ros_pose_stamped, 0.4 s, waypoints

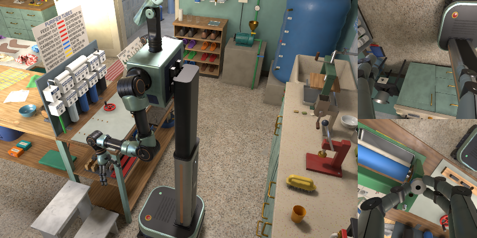R 418 -644 230, 0 0 -100, -57 82 0, 17, tips 0 -18 145, 12 16 146, -12 16 146. L 224 311 77, -36 17 -92, -5 -99 -16, 126, tips 0 75 145, 12 -74 147, -12 -74 147. Base. Camera -485 1157 1293, 27 -74 -62, -94 -34 -1
right_pose: {position: {x: 0.4180, y: -0.6442, z: 0.2295}, orientation: {x: -0.296, y: 0.955, z: 0.002, w: 0.001}}
right_gripper: {position: 0.0165}
right_thumb: {thumb_x: 0.0000, thumb_y: -0.0179, thumb_z: 0.1448}
right_index: {index_x: 0.0115, index_y: 0.0158, index_z: 0.1464}
right_middle: {middle_x: -0.0115, middle_y: 0.0157, middle_z: 0.1462}
left_pose: {position: {x: 0.2238, y: 0.3112, z: 0.0768}, orientation: {x: -0.979, y: 0.011, z: 0.186, w: 0.083}}
left_gripper: {position: 0.1261}
left_thumb: {thumb_x: 0.0000, thumb_y: 0.0751, thumb_z: 0.1455}
left_index: {index_x: 0.0115, index_y: -0.0741, index_z: 0.1465}
left_middle: {middle_x: -0.0115, middle_y: -0.0741, middle_z: 0.1465}
base: {forward: 0.0000, left: 0.0000, turn_left: 0.000}

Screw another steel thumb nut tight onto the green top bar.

right_pose: {position: {x: 0.4177, y: -0.6444, z: 0.2261}, orientation: {x: -0.248, y: 0.969, z: 0.002, w: 0.001}}
right_gripper: {position: 0.0018}
right_thumb: {thumb_x: 0.0000, thumb_y: -0.0082, thumb_z: 0.1413}
right_index: {index_x: 0.0115, index_y: 0.0087, index_z: 0.1441}
right_middle: {middle_x: -0.0115, middle_y: 0.0096, middle_z: 0.1440}
left_pose: {position: {x: 0.2235, y: 0.3111, z: 0.0769}, orientation: {x: -0.979, y: 0.011, z: 0.186, w: 0.083}}
